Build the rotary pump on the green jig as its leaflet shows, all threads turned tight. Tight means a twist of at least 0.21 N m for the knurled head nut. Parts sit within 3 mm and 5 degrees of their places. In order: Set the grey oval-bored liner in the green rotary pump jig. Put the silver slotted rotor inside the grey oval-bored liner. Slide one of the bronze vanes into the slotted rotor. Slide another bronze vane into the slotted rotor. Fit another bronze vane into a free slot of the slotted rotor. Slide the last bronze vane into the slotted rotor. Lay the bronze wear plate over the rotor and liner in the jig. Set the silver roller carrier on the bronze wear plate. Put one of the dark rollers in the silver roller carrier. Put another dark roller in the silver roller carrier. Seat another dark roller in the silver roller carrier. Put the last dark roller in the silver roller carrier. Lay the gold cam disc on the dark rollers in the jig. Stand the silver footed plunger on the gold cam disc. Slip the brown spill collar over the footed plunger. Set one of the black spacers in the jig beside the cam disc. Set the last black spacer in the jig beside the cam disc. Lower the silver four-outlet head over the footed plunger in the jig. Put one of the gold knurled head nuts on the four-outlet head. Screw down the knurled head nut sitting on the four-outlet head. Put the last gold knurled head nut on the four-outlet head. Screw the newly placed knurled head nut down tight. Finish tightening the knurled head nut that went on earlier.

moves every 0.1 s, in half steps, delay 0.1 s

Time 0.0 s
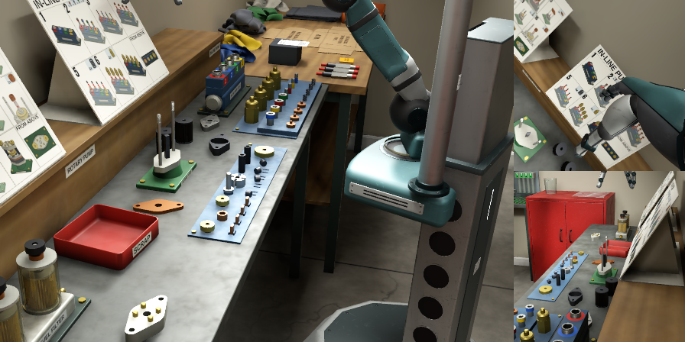C525 R442568614500600501400500501096t515488623i521606624m504606625e548559616

hold
R500496500
R500486500e500488500
R500474500e502470499
R500462500e502458499
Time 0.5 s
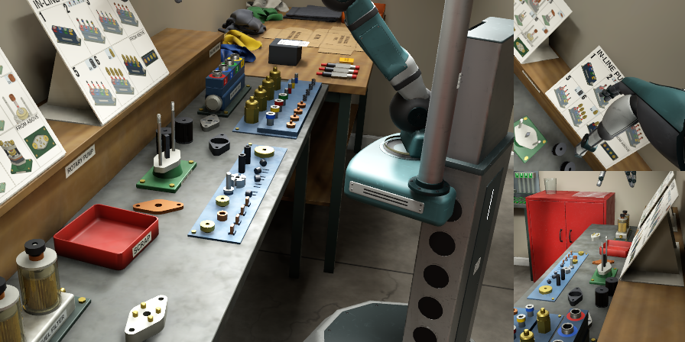C525 R442566614500600501400500501096t515488623i521606624m504606625e548559616

R500452500e496460499
R500446500e490464501
R500450500e494462500
R500452500e496460501
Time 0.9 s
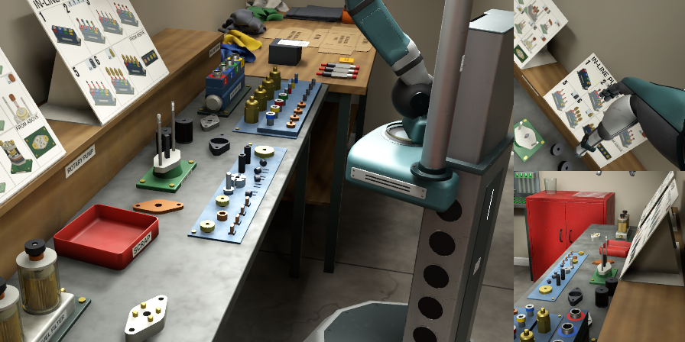C525 R442555614500600500400500501096t515488623i521606624m504606625e547551616

R500454500e500458500
R500456500e500456500
R501458502e502454499
R501458502e502454499
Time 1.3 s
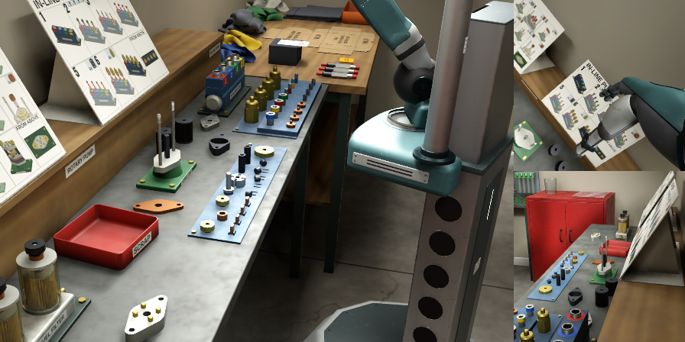C525 R442546614500600500400500501096t515488623i521606624m504606625e546542616

R500456500e500456500
R500454500e500456500
R500456500e502454499
R500458500e502454499
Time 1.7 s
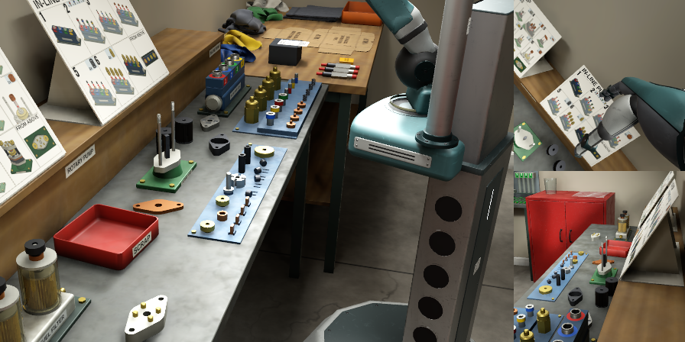C525 R442536614500600501400500501096t515488623i521606624m504606625e546532616

R500458500e504454499
R500464500e510448499
R500476500e513456501
hold
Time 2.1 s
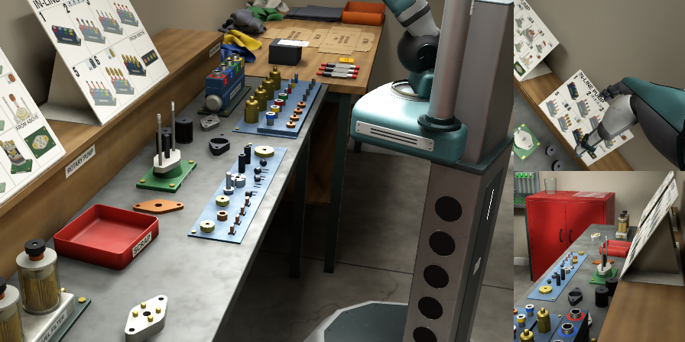C525 R442529614500600501400500501096t515488623i521606624m504606625e547522616

hold
R500500500
hold
hold
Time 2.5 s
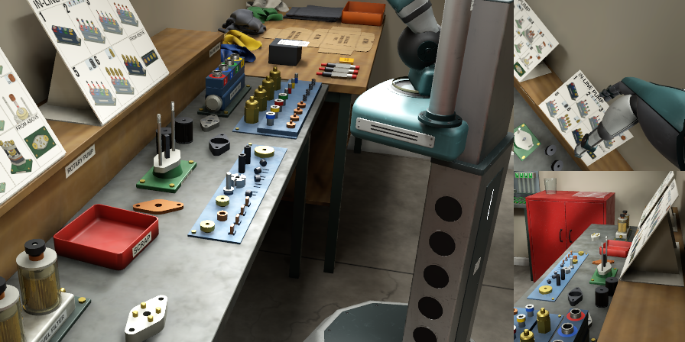C525 R442528614500600500400500501096t515488623i521606624m504606625e548519616

R509514508
R518532513
R533552522502502499500
R539568528
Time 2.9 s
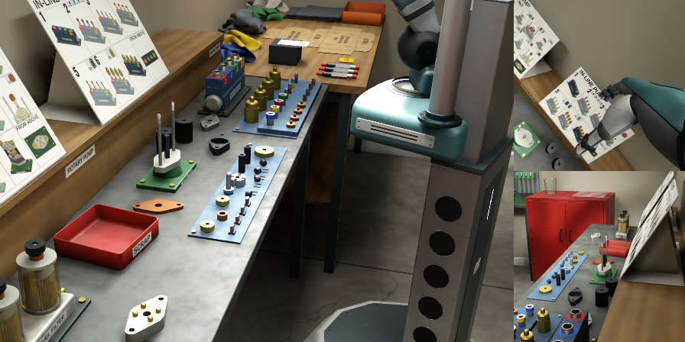C525 R444533616500600501400500501096t515488623i521606624m504606625e553516616

R545582535502504501500
R548588536502504501500
R552590537504504499500
R550592538503504497500
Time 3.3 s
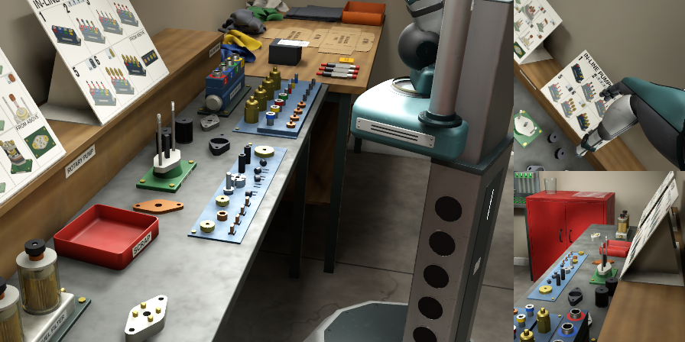C525 R454550623499600503400499504096t515488623i521606624m504606625e570508617

R550594538504504499500
R550592538504506499500
R550590538
R548590538504506499500
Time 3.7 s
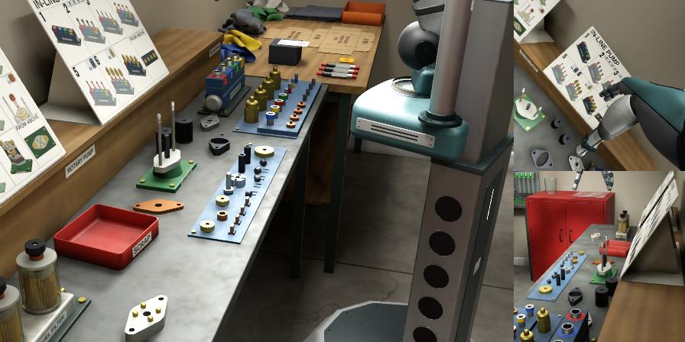C525 R464569630500600505400500507096t515488623i521606624m504606625e580506618

R548592536502506499500
R545594535502506499500
R540598532502504499500
R533602528502504499500
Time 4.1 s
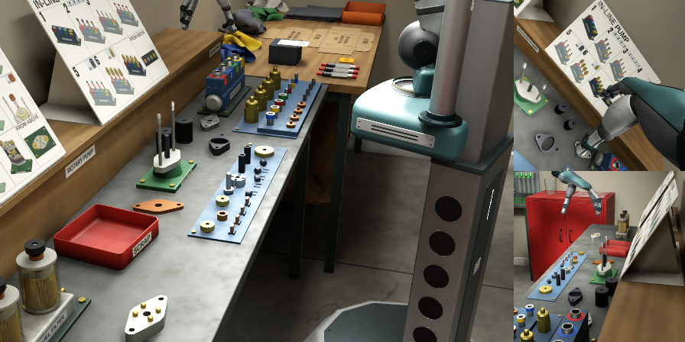C525 R474589638500600507401500511096t515488623i521606624m504606625e584505618

R525604522502504499500
R519606517
R511608509
R505610505
